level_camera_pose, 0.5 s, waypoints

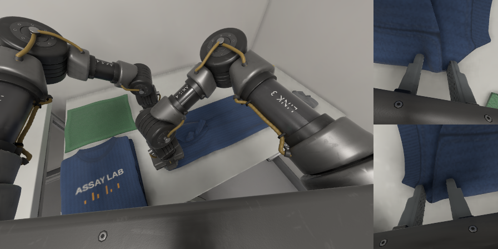R -66 574 193, 3 100 2, 90 -4 43, 31. L -146 574 398, 4 100 2, -90 4 -43, 35. Base. Head -5 55. Camera 1350, 0 82 57, 100 0 0
R483644298503600502590496543031 L463643350504600502410504457035 B500500500 E500500

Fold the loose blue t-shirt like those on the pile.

R483644298505600502590494543026 L463644349506600503410507458027 E501500
